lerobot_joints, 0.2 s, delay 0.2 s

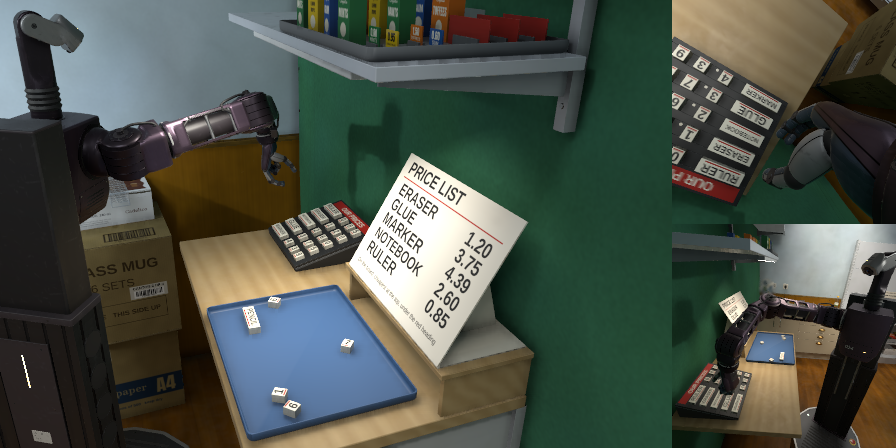R joints 107 47 -122 72 95 -74 -87, 558 -378 185, 27 -70 -66, -22 63 -75, 40, tips 12 13 105, 20 65 105, 5 65 105, -9 34 54, -18 33 49. Torso joints 694. Base. Camera -1037 -836 758, 90 17 -40, 19 -98 1
{"j1.pos": 106.7, "j2.pos": 46.9, "j3.pos": -122.1, "j4.pos": 72.1, "j5.pos": 95.4, "j6.pos": -74.3, "j7.pos": -87.3, "grip.pos": 49, "thumb_x.pos": 12.2, "thumb_y.pos": 13.1, "thumb_z.pos": 104.6, "index_x.pos": 20.4, "index_y.pos": 65.3, "index_z.pos": 105.3, "middle_x.pos": 5.4, "middle_y.pos": 65.4, "middle_z.pos": 105.3, "ring_x.pos": -8.6, "ring_y.pos": 33.7, "ring_z.pos": 54.0, "little_x.pos": -18.0, "little_y.pos": 32.8, "little_z.pos": 49.3, "t1.pos": 694.5, "forward.pos": 0.0, "left.pos": 0.0, "turn_left.pos": 0.0}

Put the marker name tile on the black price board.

{"j1.pos": 107.4, "j2.pos": 45.5, "j3.pos": -122.3, "j4.pos": 70.8, "j5.pos": 93.7, "j6.pos": -74.9, "j7.pos": -86.0, "grip.pos": 49, "thumb_x.pos": 12.3, "thumb_y.pos": 12.9, "thumb_z.pos": 104.6, "index_x.pos": 20.3, "index_y.pos": 65.4, "index_z.pos": 105.3, "middle_x.pos": 5.4, "middle_y.pos": 65.4, "middle_z.pos": 105.3, "ring_x.pos": -8.6, "ring_y.pos": 33.9, "ring_z.pos": 55.1, "little_x.pos": -17.8, "little_y.pos": 32.8, "little_z.pos": 49.6, "t1.pos": 694.5, "forward.pos": 0.0, "left.pos": -0.1, "turn_left.pos": 0.0}
